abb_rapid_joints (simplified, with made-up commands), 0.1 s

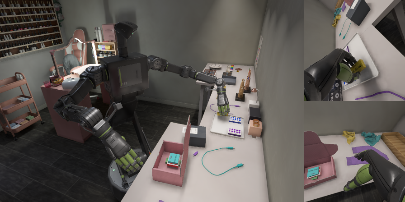R joints 74 45 -58 66 86 -66 23, 638 -259 244, -10 47 -88, 100 5 -9, 96, tips 15 -12 123, 21 106 124, 4 106 125, -13 107 122, -28 104 102. L joints 0 66 2 71 101 -60 -84, 429 557 50, 20 16 -97, -64 77 -1, 27, tips 16 -26 124, 21 -68 125, 4 -68 125, -12 -63 122, -28 -65 109. Torso joints 451. Base. Camera 1171 -463 774, -77 44 -46, 52 85 -5
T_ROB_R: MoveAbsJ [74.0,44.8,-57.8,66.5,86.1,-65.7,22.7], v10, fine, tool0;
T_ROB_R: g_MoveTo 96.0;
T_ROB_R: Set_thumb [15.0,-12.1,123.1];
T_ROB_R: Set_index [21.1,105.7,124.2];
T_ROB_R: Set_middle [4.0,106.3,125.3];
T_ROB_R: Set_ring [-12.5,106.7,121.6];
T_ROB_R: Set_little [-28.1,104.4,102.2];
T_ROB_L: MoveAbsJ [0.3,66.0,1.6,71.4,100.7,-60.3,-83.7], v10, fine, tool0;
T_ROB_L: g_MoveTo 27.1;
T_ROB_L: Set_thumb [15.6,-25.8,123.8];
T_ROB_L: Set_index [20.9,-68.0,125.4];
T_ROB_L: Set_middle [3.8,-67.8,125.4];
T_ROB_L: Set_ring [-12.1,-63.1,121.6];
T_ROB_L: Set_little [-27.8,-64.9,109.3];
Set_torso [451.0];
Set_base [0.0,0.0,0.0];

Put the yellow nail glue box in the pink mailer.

T_ROB_R: MoveAbsJ [74.1,44.8,-57.8,66.5,86.1,-65.7,22.7], v10, fine, tool0;
T_ROB_R: Set_thumb [14.9,-12.0,123.1];
T_ROB_L: MoveAbsJ [-0.1,66.8,1.7,72.0,101.4,-60.4,-83.2], v60, fine, tool0;
T_ROB_L: g_MoveTo 12.1;
T_ROB_L: Set_thumb [15.5,-35.3,122.6];
T_ROB_L: Set_index [20.7,-62.4,124.0];
T_ROB_L: Set_middle [3.9,-63.5,124.2];
T_ROB_L: Set_ring [-12.1,-62.9,121.6];
T_ROB_L: Set_little [-27.7,-64.8,109.3];
Set_base [0.1,-0.1,0.0];
